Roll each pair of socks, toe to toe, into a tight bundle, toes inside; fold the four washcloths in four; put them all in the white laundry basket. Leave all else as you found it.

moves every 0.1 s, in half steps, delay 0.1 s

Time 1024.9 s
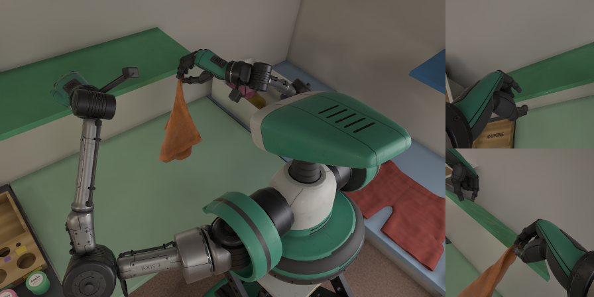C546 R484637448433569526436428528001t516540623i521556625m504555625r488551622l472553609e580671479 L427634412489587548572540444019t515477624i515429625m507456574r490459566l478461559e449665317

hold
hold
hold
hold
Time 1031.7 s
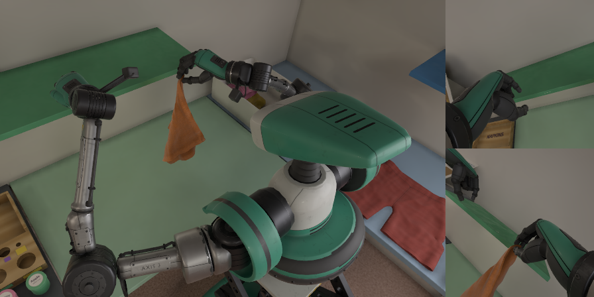C546 R484637448433569526436428528001t516540623i521556625m504555625r488551622l472553609e580671479 L427634412489587548572540444019t515477624i515429625m507456574r490459566l478461559e449665317

hold
hold
hold
hold
hold
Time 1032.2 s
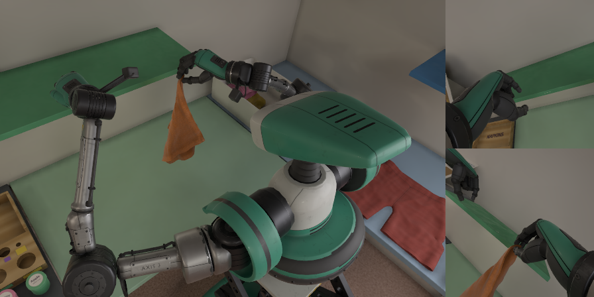C546 R484637448433569526436428528001t516540623i521556625m504555625r488551622l472553609e580671479 L427634412489587548572540444019t515477624i515429625m507456574r490459566l478461559e449665317

hold
hold
R510500510499508496500 L514520509503508500500t501501500
R519500520497516491500 L528540518503516500500t501502500i500499500
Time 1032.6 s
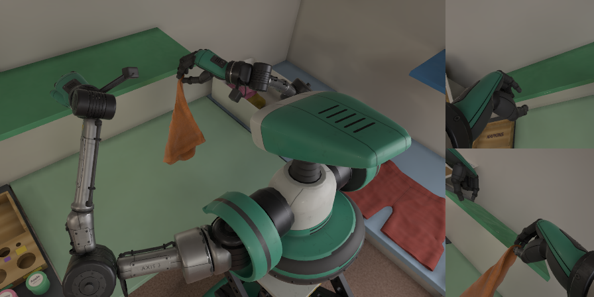C546 R484637448433569526436428528001t516540623i521556625m504555625r488551622l472553609e580671479 L427634412489587548572540444019t515477624i515429625m507456574r490459566l478461559e449665317

R522500523498518489500 L532548522503520500500
R522502523498520486500 L532548522503520500500
R520502525498520486500 L532550522504520499500
R519502523499518487500t500506498i500496499 L532548522504520499500t500501500i500499500
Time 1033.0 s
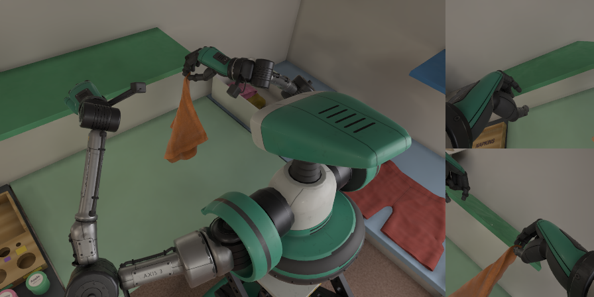C546 R489637453442575532435434538001t516539623i521555625m504555625r488551622l472553609e580667479 L433644416495586551564542436022t515479624i515428625m507456574r490459566l478461559e451668311

R519502523499518487500t500505499 L532548522504520499500
R518502522498520489500 L533546524504518499500
R516504520498518489500 L533546524506508495500
R515504519498514489500t501506498m500499500 L535544522507498490500t500501500i500499500
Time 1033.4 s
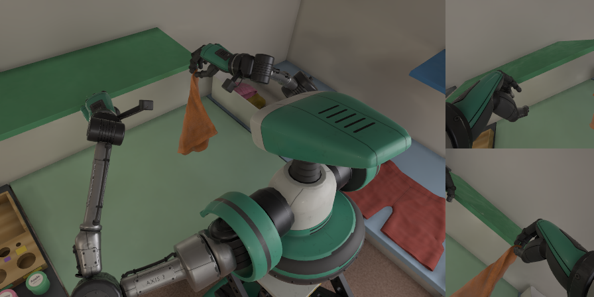C546 R493638458454580539436440548001t515540624i521555625m504555625r488551622l472553609e580663479 L440654422503585553555544428023t515479624i515427625m507456574r490459566l478461559e454669306

R514502517497514491500l500499500 L535544522507492490500
R512502516497514491500 L536544524507490490500
R512502516497514491500r500499500e500478497 L537542525508492488500
R512502516497514491500e507472499 L534542525508492488500t500501500
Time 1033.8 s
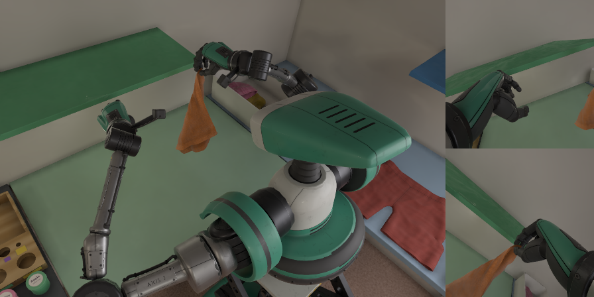C546 R496639462464584541437446556000t515540624i521555625m504555625r488551622l472552609e579661479 L448664427506581558560544433024t515480624i515426625m507456574r490459566l478461559e455670304

R512504516496514490500e507472499 L534544525508492488500
R509502516496514490500e506474497 L536542524509492489500i500499500e495518515
R509502516497514491500e502476496 L537542523509492489500
R512502516497514491500e506478497 L537540523509492489500t500501500
